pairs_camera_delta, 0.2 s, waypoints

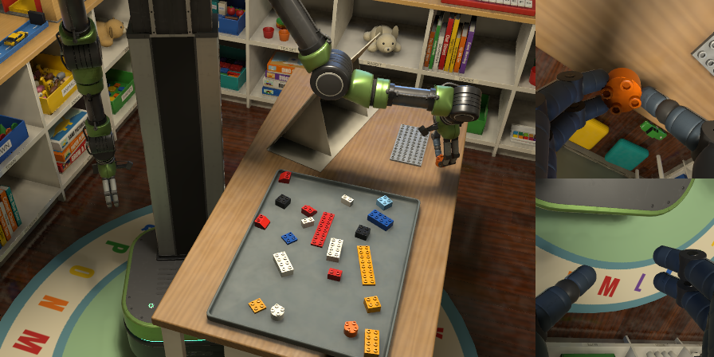R -523 72 2124, 8 94 32, 24 29 -93, 45, tips 0 -32 145, 12 30 147, -12 30 147. L 492 -60 1782, 6 77 64, -25 -61 75, 22, tips 0 19 144, 12 -20 146, -12 -19 146. Base. Camera 1989, 1 -76 -65

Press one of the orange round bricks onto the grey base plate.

R: rotation rx=+0.0 ry=+0.1 rz=-0.1 grip=+1 thumb thumb_x=+0 thumb_y=-1 thumb_z=+0 index index_x=+0 index_y=+0 index_z=+0 middle middle_x=+0 middle_y=+0 middle_z=+0 | L: position x=+1 y=-41 z=+69 rotation rx=-0.4 ry=-8.3 rz=-5.8 grip=-15 thumb thumb_x=+0 thumb_y=-24 thumb_z=-10 index index_x=+0 index_y=+24 index_z=-11 middle middle_x=+0 middle_y=+22 middle_z=-9 | base forward=+0 left=+0 turn_left=+0.0
